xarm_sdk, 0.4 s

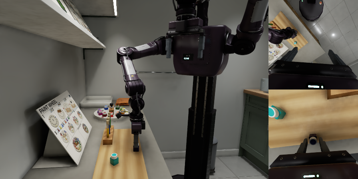R 481 -144 51, 0 0 -100, -76 -65 0, 40. L 491 83 486, 0 0 -100, 0 100 0, 110. Base. Camera 1091 334 470, -77 -62 -18, -63 78 1
right.set_servo_cartesian([480.6, -144.0, 51.2, -179.9, 0.1, -49.5])
right.set_gripper_position(311)
left.set_servo_cartesian([490.5, 83.2, 486.0, 179.9, -0.1, 180.0])
left.set_gripper_position(850)
base.move(0.0, 0.0, 0.0)

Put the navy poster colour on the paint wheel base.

right.set_servo_cartesian([480.6, -144.0, 51.3, -179.9, 0.0, -49.5])
right.set_gripper_position(2)
left.set_servo_cartesian([490.4, 83.1, 486.0, 179.9, 0.0, 180.0])
base.move(0.0, 0.1, 0.0)
